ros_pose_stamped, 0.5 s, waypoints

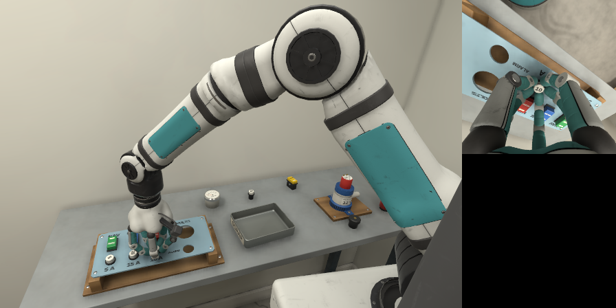R 371 458 65, 0 0 -100, 21 98 0, 19, tips 0 -18 146, 16 -6 146, 11 14 145, -10 14 146, -16 -6 146. Base. Camera -136 349 590, 88 -15 -46, -15 -99 2
pose: {position: {x: 0.3706, y: 0.4577, z: 0.0655}, orientation: {x: 0.104, y: 0.995, z: 0.001, w: 0.001}}
gripper: {position: 0.0193}
thumb: {thumb_x: 0.0000, thumb_y: -0.0176, thumb_z: 0.1459}
index: {index_x: 0.0161, index_y: -0.0055, index_z: 0.1460}
middle: {middle_x: 0.0107, middle_y: 0.0141, middle_z: 0.1454}
ring: {ring_x: -0.0102, ring_y: 0.0143, ring_z: 0.1462}
little: {little_x: -0.0164, little_y: -0.0063, little_z: 0.1461}
base: {forward: 0.0000, left: 0.0000, turn_left: 0.000}

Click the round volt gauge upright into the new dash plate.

pose: {position: {x: 0.3724, y: 0.4572, z: 0.0809}, orientation: {x: 0.104, y: 0.995, z: 0.006, w: 0.003}}
gripper: {position: 0.0325}
thumb: {thumb_x: 0.0000, thumb_y: -0.0251, thumb_z: 0.1463}
index: {index_x: 0.0237, index_y: -0.0082, index_z: 0.1460}
middle: {middle_x: 0.0146, middle_y: 0.0199, middle_z: 0.1465}
ring: {ring_x: -0.0145, ring_y: 0.0208, ring_z: 0.1463}
little: {little_x: -0.0240, little_y: -0.0081, little_z: 0.1464}
